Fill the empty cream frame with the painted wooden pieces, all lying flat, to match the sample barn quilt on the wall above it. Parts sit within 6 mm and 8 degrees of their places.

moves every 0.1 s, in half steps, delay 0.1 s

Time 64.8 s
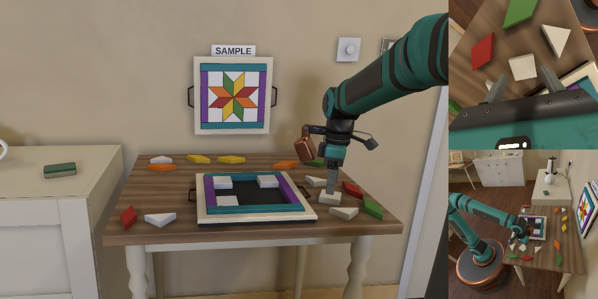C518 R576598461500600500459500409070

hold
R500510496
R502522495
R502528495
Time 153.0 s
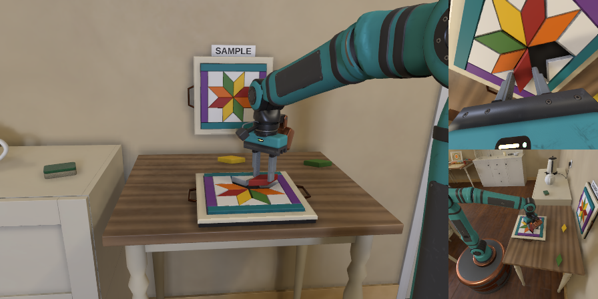C518 R529594467500600500423500564037

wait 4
R502498499
hold
hold
R502498499
hold
hold
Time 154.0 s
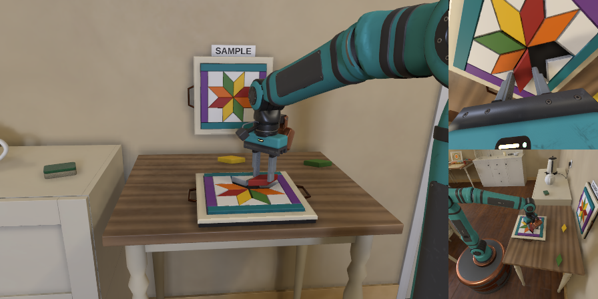C518 R529594467500600500423500564037

R502500499498502501500
R504502499
R503504500499502498500
R503506500
R502510499
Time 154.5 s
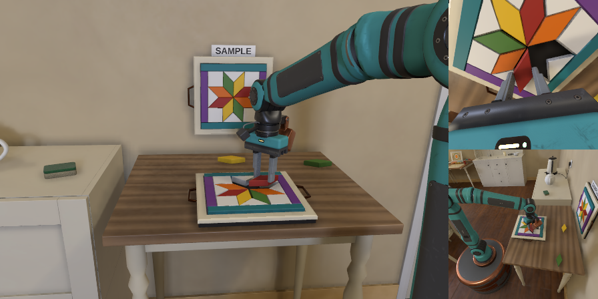C518 R529594467500600500424500565037

R502514499
R502516499
R503514500
R503510500501498502500
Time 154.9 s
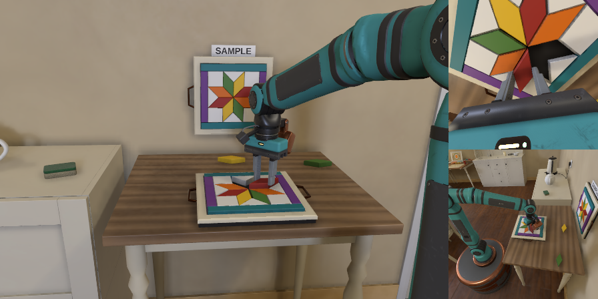C518 R530597467500600499424501565037

hold
hold
R500498497500500500500
hold
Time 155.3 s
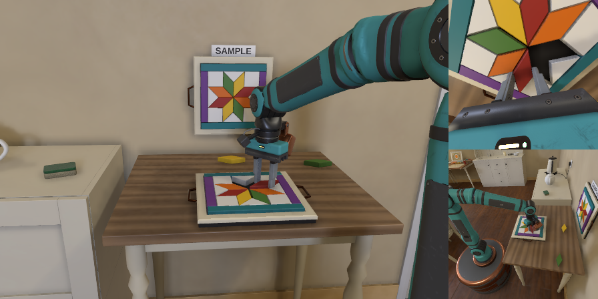C518 R530599468500600500423500564037

hold
R502498499500500500510
R500498500500500500508
hold
hold
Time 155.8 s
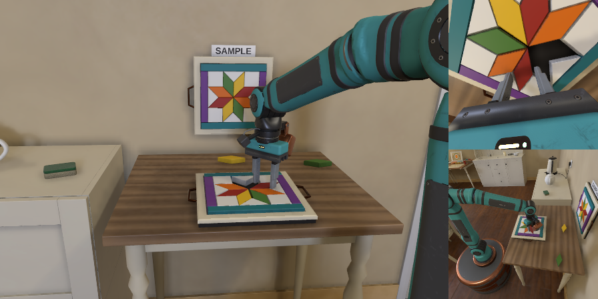C518 R530599468500600500423500564045

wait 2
R500486497
R503476500500500500509
R511468509500504500500
R522468523500506500500
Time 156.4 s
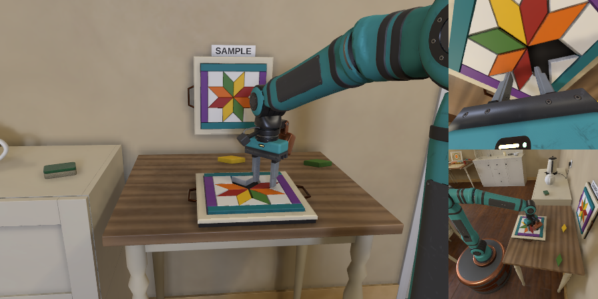C518 R530597468500600500423500564054

R544474549500512500500
R566480573500518500500
R584488594500524500500
R592492605500526500500
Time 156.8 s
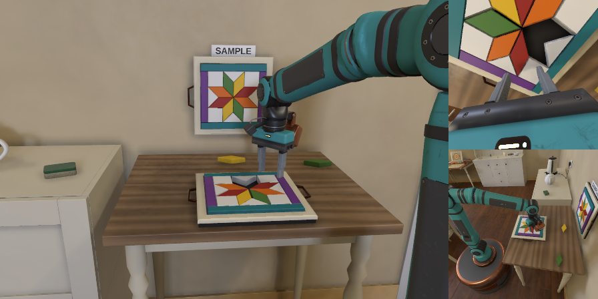C518 R537592475500600499428500569054

R598496609501526499500
R600498610501526499500
R599498610501528498500
R598498612501528498500
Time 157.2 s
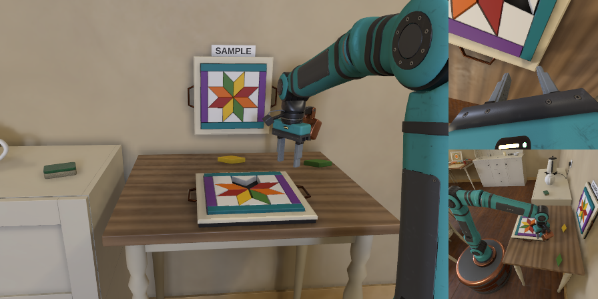C518 R556592497499600499441500581054

R598500611501528498500
R598502611501526498500
R593514603501526498500
R584528595501524498500
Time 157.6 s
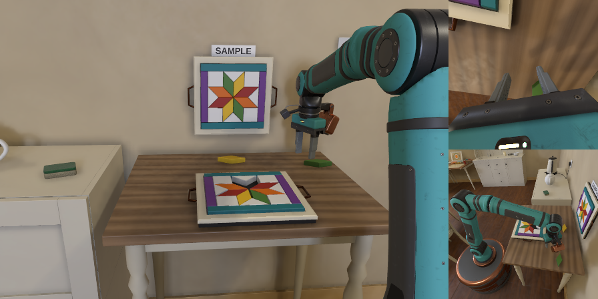C518 R573592517499600499456500590054

R564532572503518499500
R543526548503512499500
R521512523
hold
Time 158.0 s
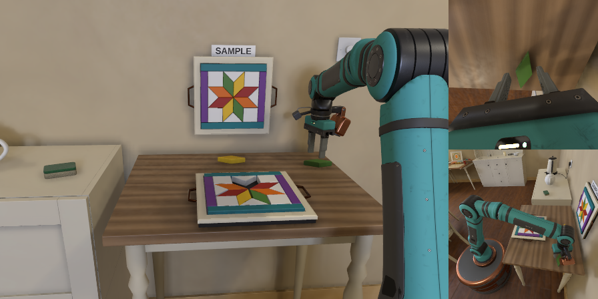C518 R584598530499600500466500594054

hold
hold
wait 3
R497496497
hold
